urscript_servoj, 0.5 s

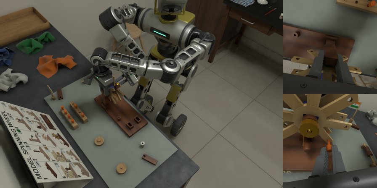R joints 118 -12 -131 121 -113 98 129, 406 -76 88, 80 -44 -41, -21 -84 50, 11. L joints 94 -2 -80 60 87 -99 50, 499 -53 145, 3 0 -100, -23 -97 -1, 25. Torso joints 306. Base. Camera 944 473 938, -52 -36 -77, -59 81 2
servoj([2.0570, -0.2094, -2.2908, 2.1160, -1.9789, 1.7155, 2.2469]) # right
rq_move(230) # right
servoj([1.6396, -0.0403, -1.4042, 1.0533, 1.5225, -1.7343, 0.8648]) # left
rq_move(197) # left
set_torso([0.306])
set_base([0.000, 0.000, 0.0000])

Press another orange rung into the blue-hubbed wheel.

servoj([2.0626, -0.1708, -2.3270, 2.0734, -2.0233, 1.6643, 2.1878]) # right
rq_move(255) # right
servoj([1.6320, -0.0328, -1.4041, 1.0726, 1.5261, -1.7358, 0.8739]) # left
rq_move(255) # left
set_base([0.000, 0.000, -0.0004])
